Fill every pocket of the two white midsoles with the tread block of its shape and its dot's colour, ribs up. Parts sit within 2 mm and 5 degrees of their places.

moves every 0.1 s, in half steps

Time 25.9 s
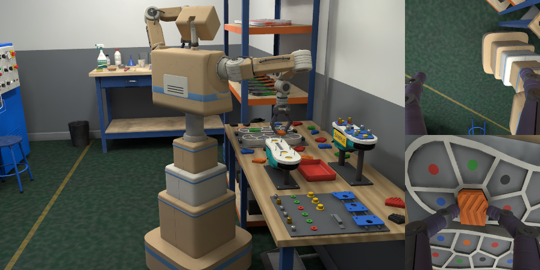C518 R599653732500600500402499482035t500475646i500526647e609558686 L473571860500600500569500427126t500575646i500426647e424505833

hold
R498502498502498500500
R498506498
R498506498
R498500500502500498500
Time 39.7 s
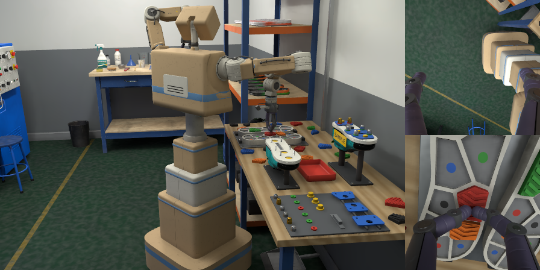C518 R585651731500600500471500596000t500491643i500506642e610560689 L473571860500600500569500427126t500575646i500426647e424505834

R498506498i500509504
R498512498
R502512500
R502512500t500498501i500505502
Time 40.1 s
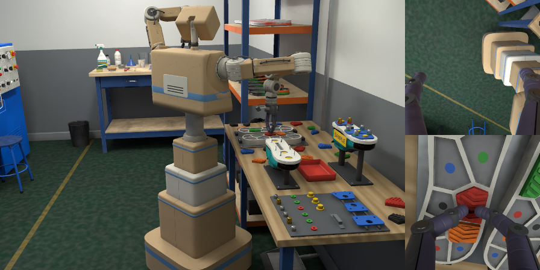C518 R585652731499600500471500596008t500486645i500511645e610561690 L473571860500600500569500427126t500575646i500426647e424505834

R498512498i500506503
R494514496
R494516498t500496503i500506503
R498520498t500495503i500507503
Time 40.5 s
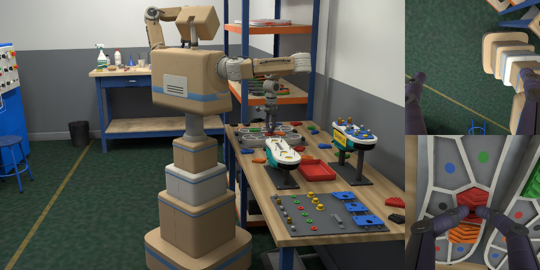C518 R585653731500600500471500596008t500487644i500511645e610561690 L473571861500600500569500427126t500575646i500426647e424505834

Rt500498501i500501501
Rt500502500i500495499
R498520498t500504499i500492497
Rt500507498i500488496
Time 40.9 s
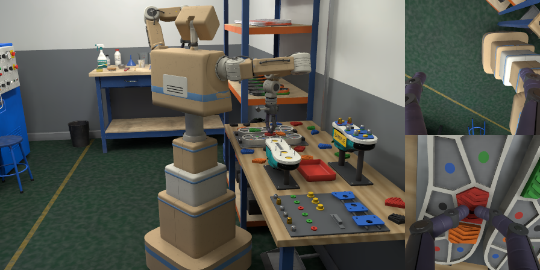C518 R585653731500600500471500596007t500487643i500510644e610562690 L472571861500600500569500427126t500575646i500426647e424505834

R498516500t500508498i500489495
R496502502t500499502i500501500
R498488502t500484504i500519504
R507480489502498500500t500475504i500530505
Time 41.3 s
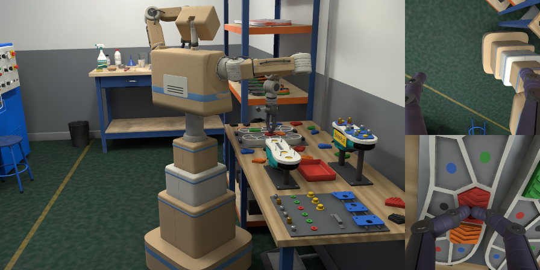C518 R585653730500600500471500596005t500486644i500508643e610561690 L473571861500600500569500427126t500575646i500426647e424505834

R520478470502492500500t500478502i500527503
R540484445502476500500i500517501
R560490423500460500500
R569496410500452500500
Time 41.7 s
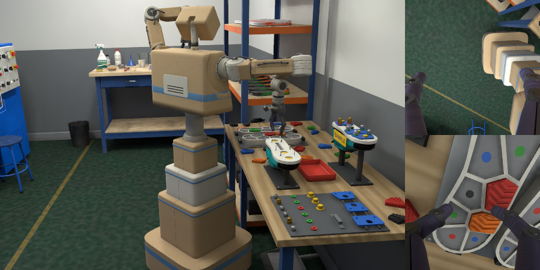C518 R594649719499600500455499589053t500464646i500534647e606562671 L473571860500600500569500427126t500575646i500426647e424505833

R573498408500446498500
R573502410500444498500
R568508419498448498500
R553520434498462498500
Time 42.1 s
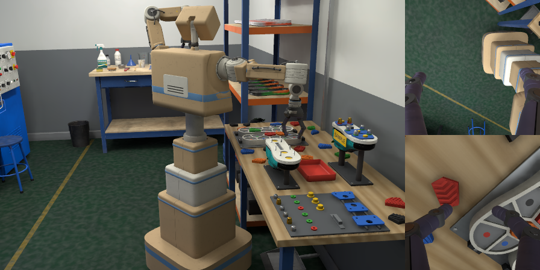C518 R608650703498600501427498569054t500464646i500535647e596567652 L473571860500600500569500427126t500575646i500426647e424505834

R540530449498476496500
R522534472
R505530492500496498500
R500516498
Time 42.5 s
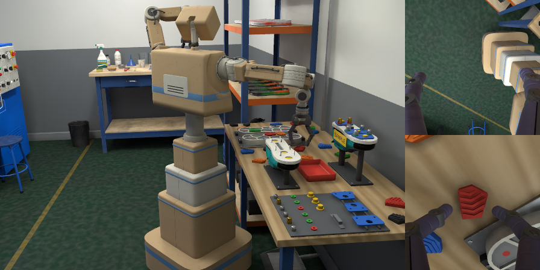C518 R616658694499600500417499556054t500464646i500535647e594569650 L473571860500600500569500427126t500575646i500426647e424505834

R498504500
hold
hold
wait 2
R498496502
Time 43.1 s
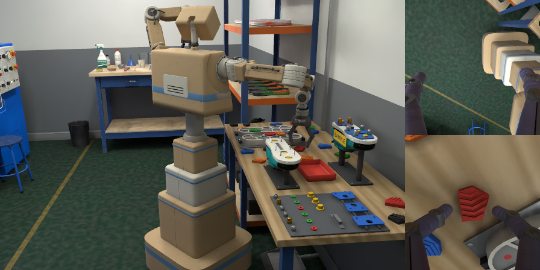C518 R616659694499600500417499556054t500464646i500535647e594569650 L473571860500600500569500427126t500575646i500426647e424505834

hold
hold
hold
R496506500t500505500i500495500
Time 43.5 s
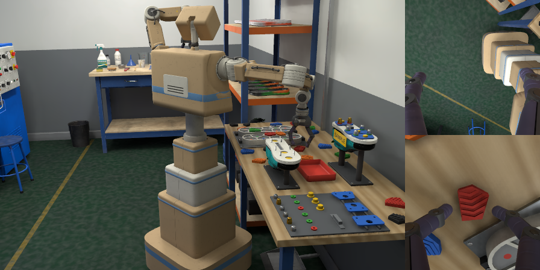C518 R616659694499600500417499556054t500464646i500535647e594569650 L473571860500600500569500427126t500575646i500426647e424505834

R496514500
R496516500500498498500t500505500i500495500
R498514500t500505500i500495500
R498506500t500505500i500495500
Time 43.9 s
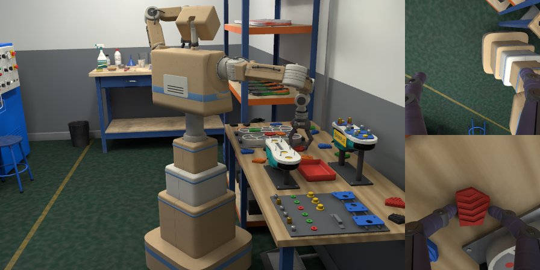C518 R616663694500600500417500555041t500471646i500529647e595569651 L473571860500600500569500427126t500575646i500426647e424505834

Rt500505500i500495500
Rt500501500i500499500
Rt500503499i500494498
Rt500507498i500489497
Rt500509497i500487496
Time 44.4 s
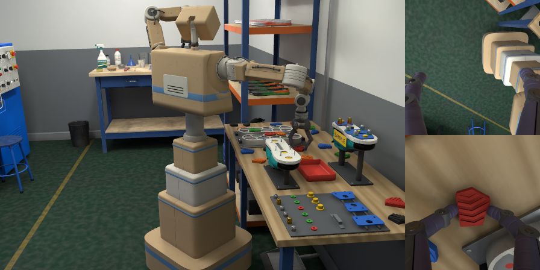C518 R616663694500600500417500555038t500473646i500527646e595569651 L473571860500600500569500427126t500575646i500426647e424505834

R498494500
R498476500500502500500t500509498i500487497
R494456506500504500500
R482442529500516500500
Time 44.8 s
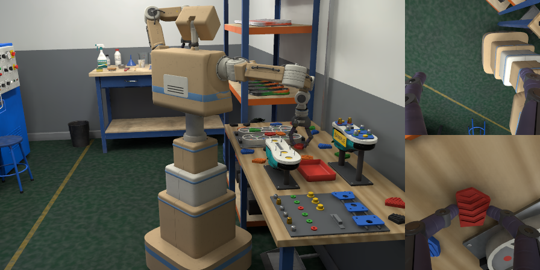C518 R615660694500600500417500556036t500473646i500526646e594569650 L473571860500600500569500427126t500575646i500426647e424505834

R468442553498530500500
R456456578498546500500e538472553
R447474596500558502500e550468576
R443488601500564502500e551468596
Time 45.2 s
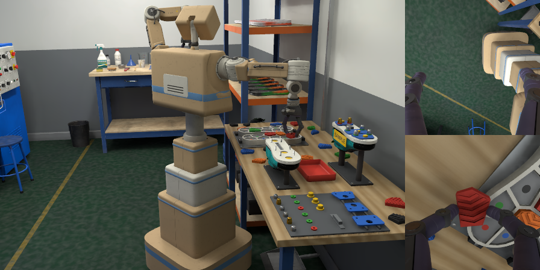C518 R607649710501600500439500580036t500474646i500526646e601564661 L473571860500600500569500427126t500575646i500426647e424505834

R439494601500566502500e547472613
R440496603502566500500
R440498603502566502500e528478626
R443500597502560502500e515476623
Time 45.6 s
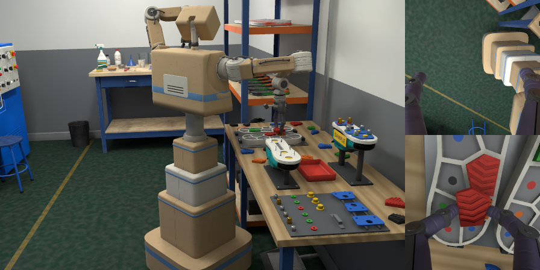C518 R594649732501600500484501599036t500474646i500526646e610558687 L473571860500600500569500427126t500575646i500426647e424505834

R449500588502550502500e501484616
R457502573502536502500
R466506555502520500500
R479512536502508500500
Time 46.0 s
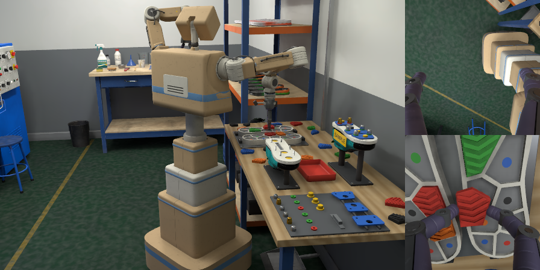C518 R585650749501600500512500599036t500474646i500526646e609556708 L473571861500600500569500427126t500575646i500426647e424505833

R489518515
R496512502
hold
R500498498
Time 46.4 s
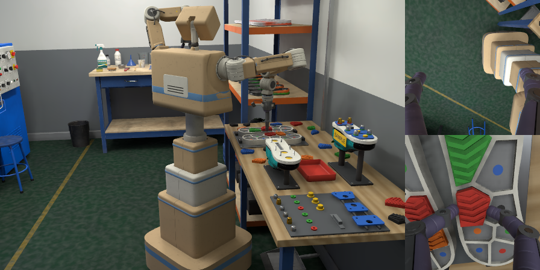C518 R584653751500600500513500599036t500474646i500526646e609558711 L473571860500600500569500427126t500575646i500426647e424505833

hold
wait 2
R500498496
hold
R500498496
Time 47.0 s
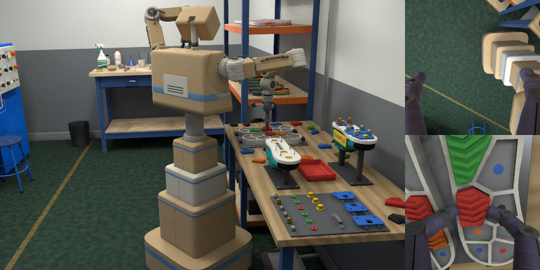C518 R584653751500600500513500599036t500474646i500526646e609558711 L473571860500600500569500427126t500575646i500426647e424505833

hold
hold
hold
R498498500500502500500
R498500500
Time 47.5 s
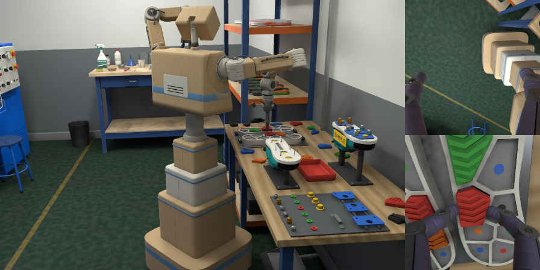C518 R584653751500600500513500599036t500474646i500526646e609559711 L473571860500600500569500427126t500575646i500426647e424505833

R500504500
R500506498500500498500
hold
R498500498
